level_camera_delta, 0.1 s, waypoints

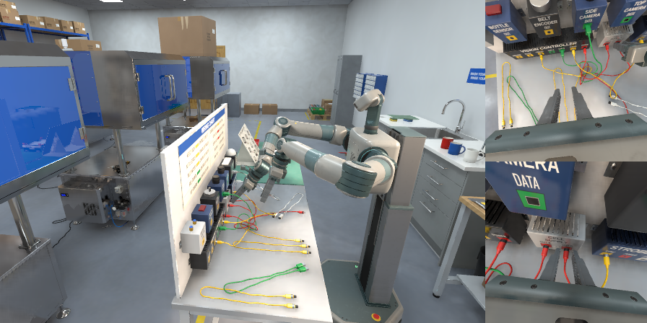R -50 734 1342, -61 79 8, 13 -1 99, 30. L 96 565 1050, -34 94 5, 12 -1 99, 30. Base. Camera 1623, 0 35 94, 100 0 0

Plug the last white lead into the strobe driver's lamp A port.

R536465494499499500500 L501500500499500502500 B500500500
